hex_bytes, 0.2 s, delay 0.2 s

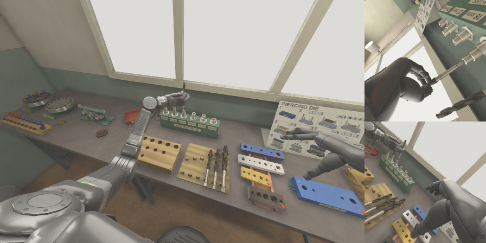R 337 312 206, -18 93 33, -13 -36 92, 96, tips 15 -12 123, 21 106 124, 4 106 125, -13 107 122, -28 104 102. L 9 354 645, 40 1 92, -92 -2 40, 8, tips 16 -35 124, 24 -58 125, 7 -58 125, -10 -43 56, -22 -41 51. Base. Head 21 41. Camera 625, 0 66 76, 100 0 0

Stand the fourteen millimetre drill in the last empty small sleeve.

8017FB7FD8008008000008008008008008008008008008008008008008008008008037FE7F7800800800FFF800800800800800800800800800800800800800800800800800800800800
